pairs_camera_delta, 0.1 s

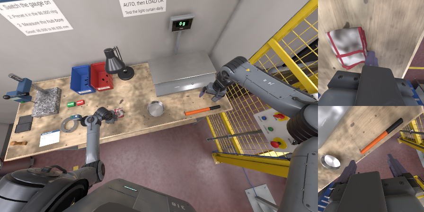R 329 -60 705, 0 36 93, 96 26 -10, 94. L -371 117 903, 0 33 95, 3 95 -33, 0. Base. Camera 902, 0 -36 -93

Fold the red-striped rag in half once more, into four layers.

L: position x=-1 y=-2 z=-6 rotation rx=-1.0 ry=+0.5 rz=+1.4 grip=+1 | base forward=+0 left=+0 turn_left=+0.0
